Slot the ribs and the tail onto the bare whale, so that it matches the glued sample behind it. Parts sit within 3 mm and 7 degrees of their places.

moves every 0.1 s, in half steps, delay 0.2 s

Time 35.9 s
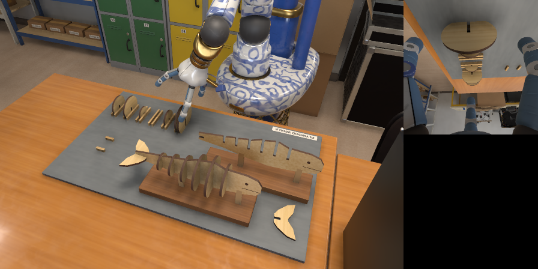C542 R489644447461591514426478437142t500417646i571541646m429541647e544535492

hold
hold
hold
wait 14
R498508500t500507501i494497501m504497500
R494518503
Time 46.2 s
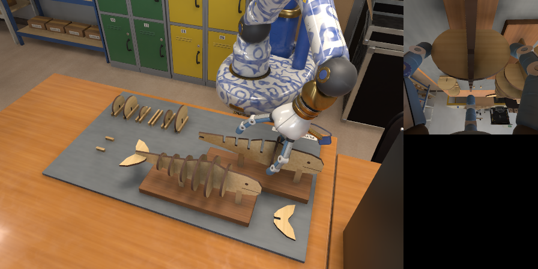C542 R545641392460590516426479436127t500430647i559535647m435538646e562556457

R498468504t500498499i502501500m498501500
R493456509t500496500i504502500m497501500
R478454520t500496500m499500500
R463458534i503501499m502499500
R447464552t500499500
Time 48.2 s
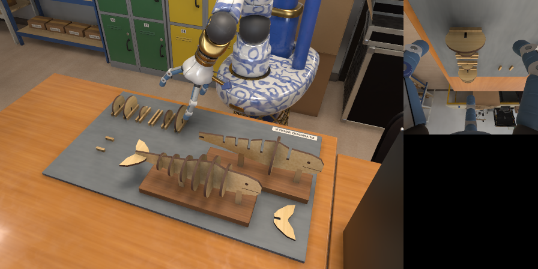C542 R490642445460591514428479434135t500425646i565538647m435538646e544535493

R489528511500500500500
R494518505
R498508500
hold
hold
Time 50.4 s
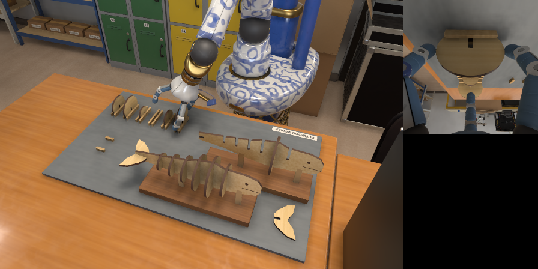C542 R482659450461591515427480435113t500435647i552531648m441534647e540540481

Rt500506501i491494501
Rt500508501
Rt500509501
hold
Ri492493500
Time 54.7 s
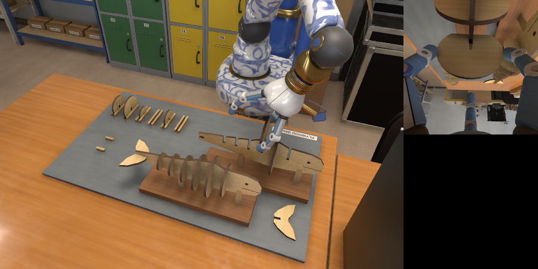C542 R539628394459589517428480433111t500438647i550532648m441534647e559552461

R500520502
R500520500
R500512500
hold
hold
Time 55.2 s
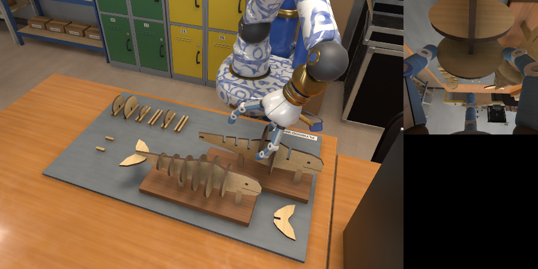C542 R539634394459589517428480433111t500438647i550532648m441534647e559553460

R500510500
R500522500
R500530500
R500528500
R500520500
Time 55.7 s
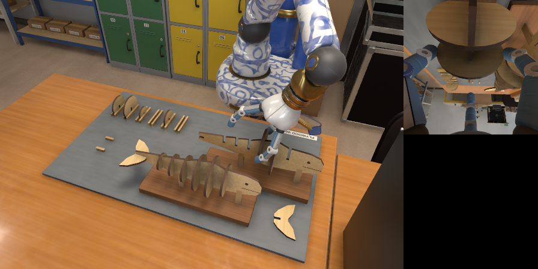C542 R539638394459589517428480433111t500438647i550532648m441534647e560554459

R500514500
hold
hold
hold
Rt500501500i497496500
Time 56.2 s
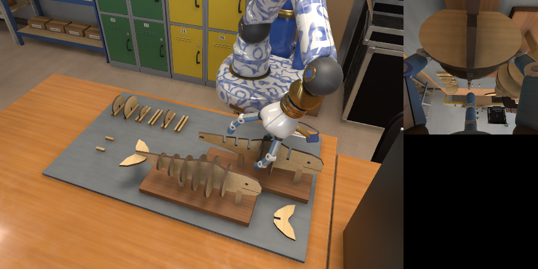C542 R539642394459590517428480433111t500438647i549532648m441534647e560555458

R500496500t500501500i499500500
R500490500t500499500i501500500m499501500
R500482500t500499500i502501500m498501500
R496468502t500498500i503500500m497502500
R491456507t500498500i502501500m498501500
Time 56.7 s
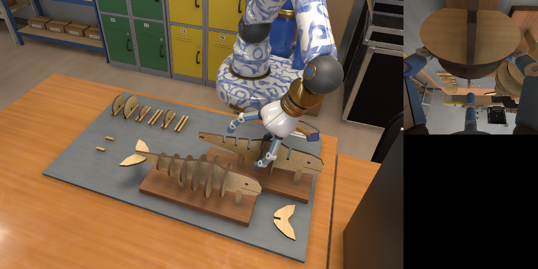C542 R539640394459590517428480433114t500436647i550534648m440535647e560554459

R476452519500500502500t500496500i505501500m499500500
R461456530i506501499m502499500
R442462544500500504500i506500499
R427472554500500504500m502499500
R418484561502500504500
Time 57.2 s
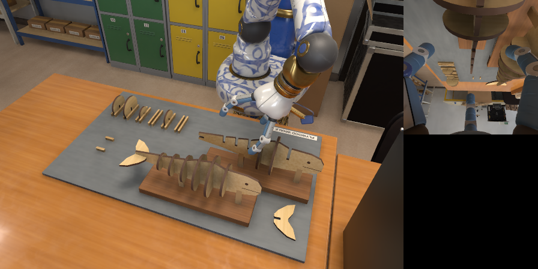C542 R531629400458589517429479433120t500432647i557534647m440535647e556548467

R414494563502500504500
R414500565501500506500
R416504565501502506500i501500500
R416508563502502504500
R414512563502500504500
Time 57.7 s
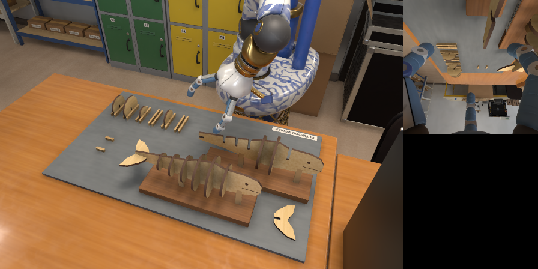C542 R508628417454587517430476433121t500432647i559534647m440534647e550540479

R414516563502500504500
R416516563501500506500
R416520563501500506500
R416522565
R416524563502500504500
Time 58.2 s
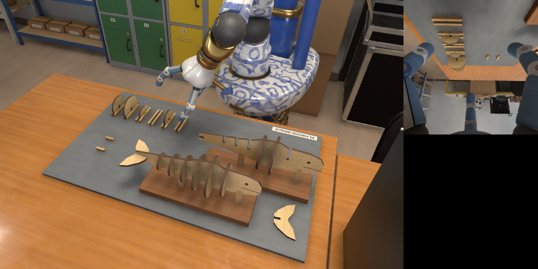C542 R485632433451585518430475433121t500432647i559534647m440534647e545537486

R418524563503500506500
R418528563
R418530561500500504500
R420532559501500506500
R425534556
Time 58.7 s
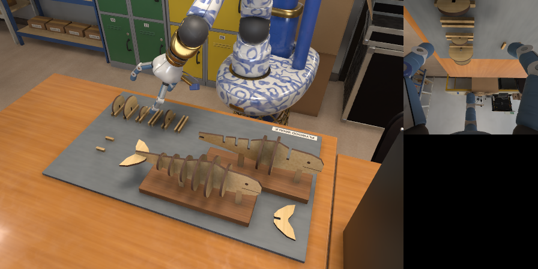C542 R463639450449584520431473433121t500432647i559534647m440534647e539538486

R435534551500500504500
R444532542500500504500
R455528533
R468526523
R481520514500500502500
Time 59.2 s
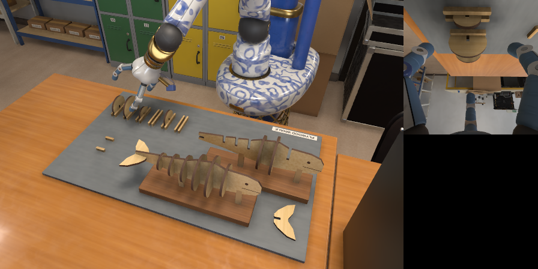C542 R447648462446582520432472433121t500432647i559534647m440534647e531542481

R491514507
hold
R500502500
hold
hold
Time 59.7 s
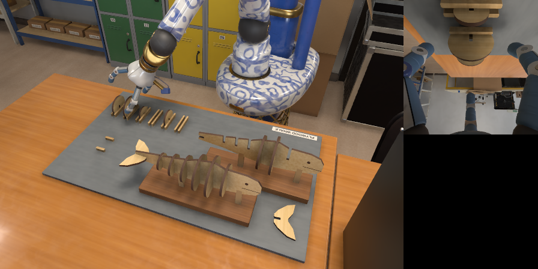C542 R444651464445581520432471433121t500432647i559534647m440534647e529543478

R496506500t500502500i499499500m502499500
R490512503t500505500i497498500m504498500
R484520506
R483526508i497498500m504498500
R481526508i496498500m503498500
R483524506t500501500
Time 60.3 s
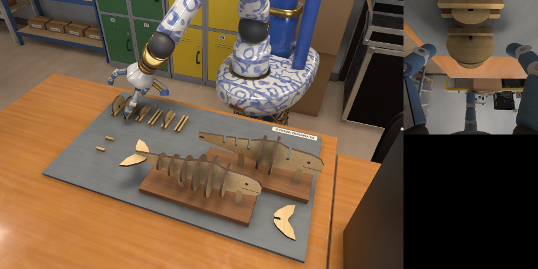C542 R442654465445581520432471433114t500436647i557533647m444533647e527546475

R488518505t500499500i499500500
R492512505t500505500i493496500m509495500
R496506502t500500499i499500500m501499500
Rt500507500i491495500m508495500
Rt500499500i503502500m496502500
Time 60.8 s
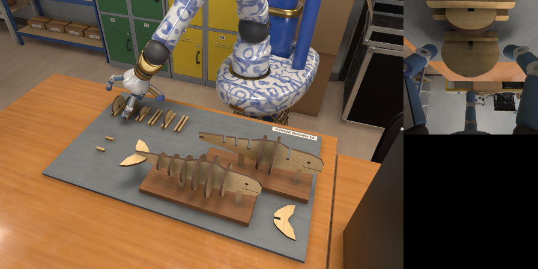C542 R438659466445581520432471433103t500439647i551530647m450529647e524549472

hold
hold
Rt500504500i491494501m497502501
Ri491494501
Ri491495500m499501501
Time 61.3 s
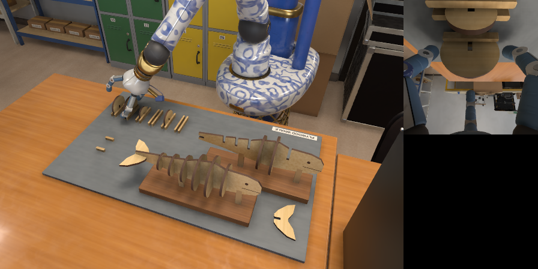C542 R438659466445581520432471433106t500439647i553531647m447530647e524549472

Rt500503500i491495500m498502501
Rt500505499m497502500
Rt500506499i492495500m497502500
Rt500508500m497502500
Rt500510500m497501500
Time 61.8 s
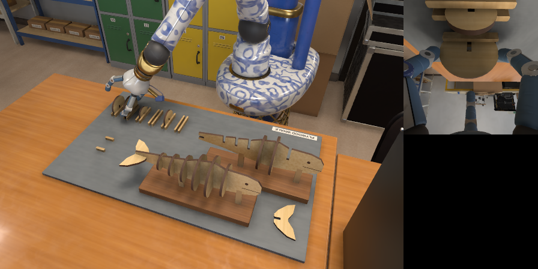C542 R438660466445581520432471433101t500442646i544527648m443533648e524549472

Rt500511500m497501500
hold
hold
R500492500
R500480500
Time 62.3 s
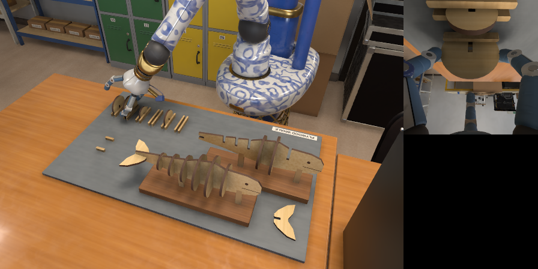C542 R438660466445581520432471433103t500445647i544529648m439535648e524549472

R502466500
R506454495500502500500
R522444484
R539440472
R558440460
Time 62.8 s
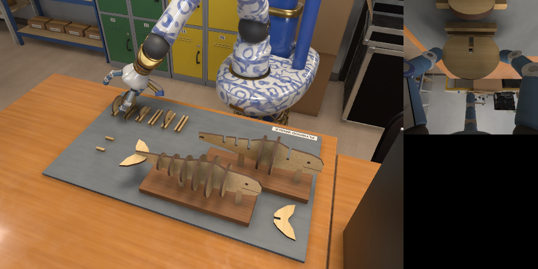C542 R439652466445581521432471433102t500446647i544530648m439535648e527544479

R571444450
R581450443500500502500
R583454443
R585458443
R586460441502502500500
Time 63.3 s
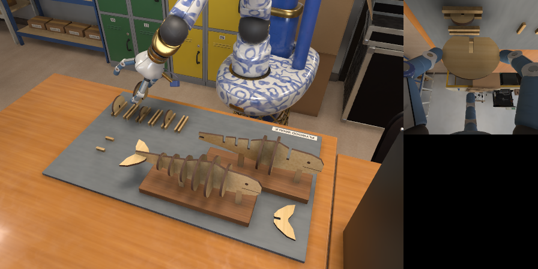C542 R457637454445581520432470433102t500446646i544530648m439535648e539537487

R588464439502502502500
R588468439
R588470439
R588470439500500500500
R588472439
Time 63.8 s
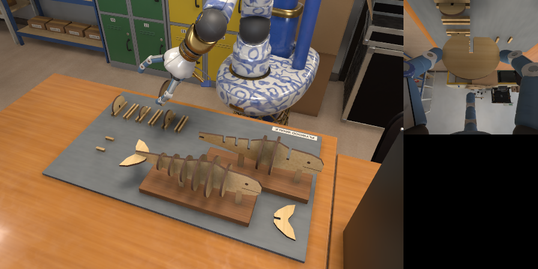C542 R480627438444580521432470433102t500446646i544530648m439535648e545536488

R588476441
R588478441502500502500
R588478439
R588480439
R590482438
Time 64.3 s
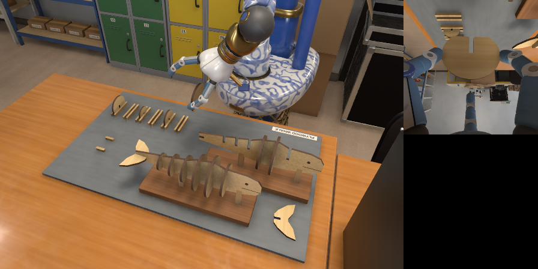C542 R503620423443579522433470433102t500446646i544530648m439535648e551539481

R590484440500500502500
R590486438
R590490438e541536448
R590494438
R588498441500500502500
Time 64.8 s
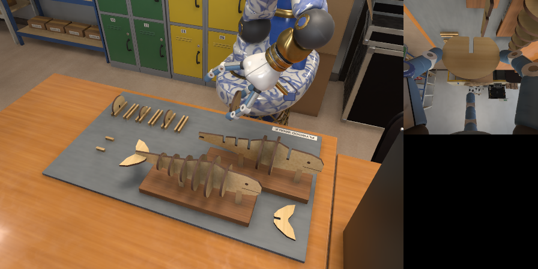C542 R527615406442578522433470432102t500446646i544530648m439535648e560546469

R584504441
R575512448
R564518457
R547526467
R532530477
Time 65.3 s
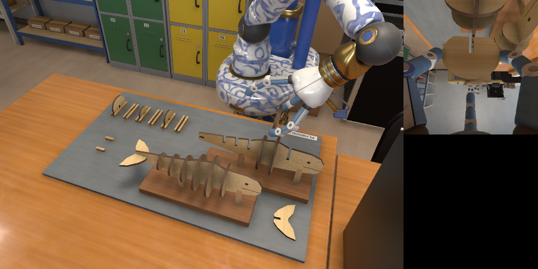C542 R549616392441578523433469432102t500446646i544530648m439535648e569560455

R515526488
R506516497
R502508500
hold
hold
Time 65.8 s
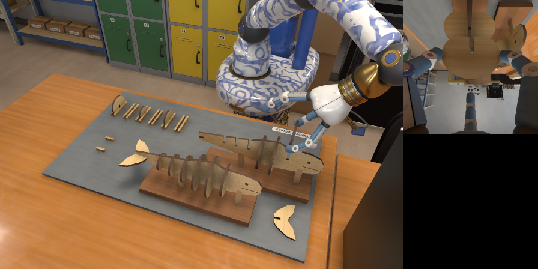C542 R556622388441578522433469432102t500446646i544530648m439535648e572566451

hold
hold
R498508502502498496500
R498516502501496492500
R500524502
R500530502
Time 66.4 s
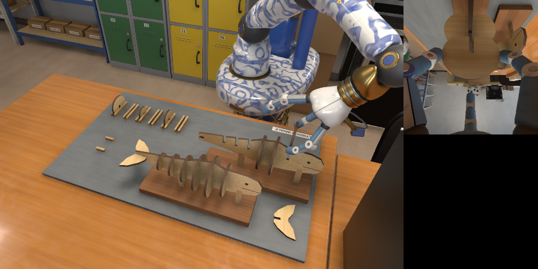C542 R555624388443579522433471431102t500446646i544530648m439535648e571565452

R500534502
R500532500
R500526500
R500522500
R500520500
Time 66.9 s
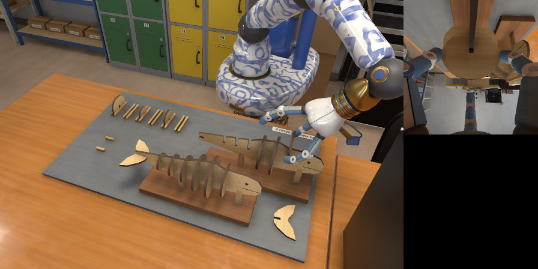C542 R556632388444580522433472431102t500446646i544530648m439535648e572566451

R500518500500500498500
R500510500
hold
hold
hold
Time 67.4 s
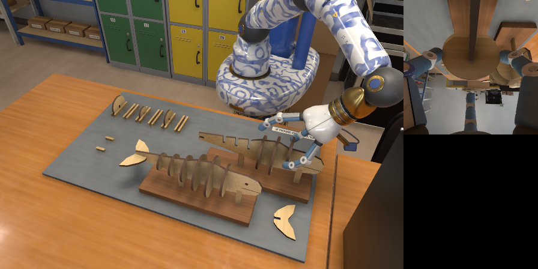C542 R556636388444580522433472431102t500446646i544530648m439535648e572566451

R500510500498500496500
R498520502495500492500
R498524502
R500522500
R502520500
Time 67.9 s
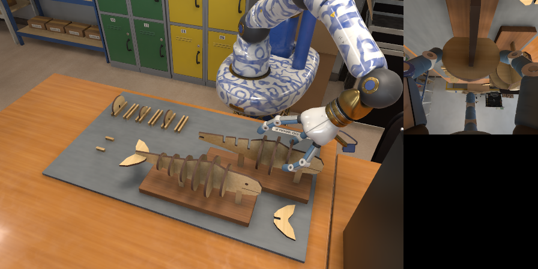C542 R555639388447582520432473432102t500446646i544530648m439535648e571565451

R500514500
hold
hold
hold
Rt500499500i497496500m499501500
R500498500t500501500i499500500m500501500
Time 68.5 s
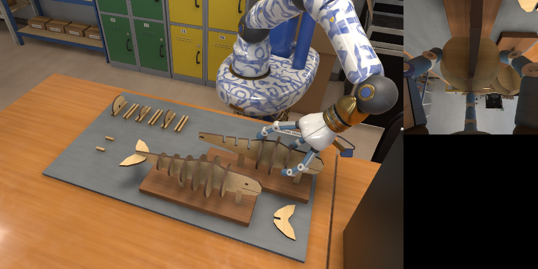C542 R556642388447582520432473432102t500446646i544530648m439535648e571566450

R500492500t500501500i501500500m501499500
R500482500t500501500i500499500m503498500
R498464502i500499500m504498500
R494450505m504498500
R483438512t500502500i499499500m504498500
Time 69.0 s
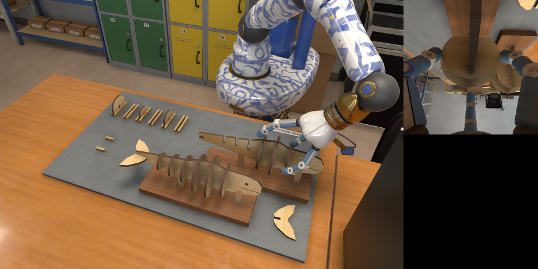C542 R556638388447582520432473432102t500445646i544531648m441534648e571565451

R468434521m504497500
R449438533t500499500i501500500m503498499
R432446543500500498500t500494500i507501499
R419460553t500493500i508501499
R413474557500500498500i507500499m500500499
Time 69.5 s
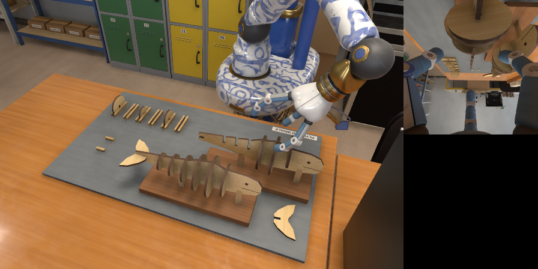C542 R545623395448583519432473432099t500444647i546531648m447530647e565554460

R412486559
R408492560500502498500t500499500i502500500
R408500560t500499500
R410506560500500498500i501500500
R410510560500500498500
